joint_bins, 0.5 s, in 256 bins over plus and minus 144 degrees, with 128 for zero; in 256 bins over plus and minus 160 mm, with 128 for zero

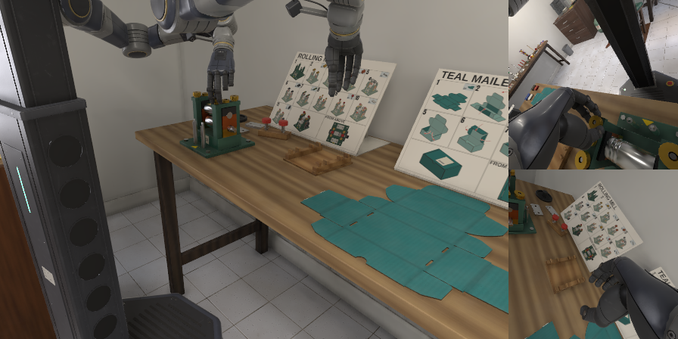R joints 106 100 -89 115 109 -50 -16, 375 -374 247, 0 0 -100, 94 35 0, 44, tips 15 17 124, 22 76 126, 4 76 126, -13 76 121, -27 78 109. L joints 16 70 -75 79 105 -98 -84, 382 -4 171, 0 0 -100, 85 53 -1, 14, tips 19 -34 124, 25 -64 125, 3 -63 126, -10 -43 56, -22 -42 51. Torso joints 585. Base. Camera -405 -717 411, 74 54 -41, 59 -81 0

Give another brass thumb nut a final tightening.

128 128 128 128 128 128 128 116 128 128 128 128 128 128 128 128 128 128 128 128 128 128 128 127 128 128 128 128 128 129 49 131 153 139 132 111 134 126 112 135 128 128 128 128 128 128 128 128 128 128
